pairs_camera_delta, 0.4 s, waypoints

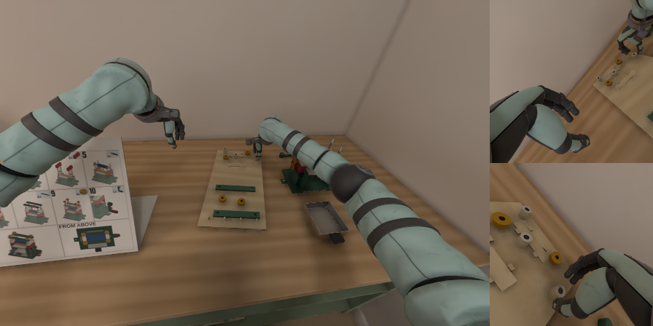R 57 -40 738, -4 78 63, -14 -63 76, 32, tips 13 17 104, 20 62 105, 5 62 105. L -198 -66 480, -1 76 65, -4 65 -76, 30, tips 12 -18 105, 20 -61 105, 5 -61 105. Base. Camera 476, 4 -77 -63

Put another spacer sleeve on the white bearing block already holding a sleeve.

R: position x=-1 y=+13 z=+11 rotation rx=+0.1 ry=+0.0 rz=+0.0 grip=-1 thumb thumb_x=+0 thumb_y=+1 thumb_z=+0 index index_x=+0 index_y=+0 index_z=+0 middle middle_x=+0 middle_y=-1 middle_z=+0 | L: position x=+0 y=+0 z=+0 grip=-1 thumb thumb_x=+0 thumb_y=-1 thumb_z=+0 index index_x=+0 index_y=+0 index_z=+0 middle middle_x=+0 middle_y=+0 middle_z=+0 | base forward=+0 left=+0 turn_left=+0.0
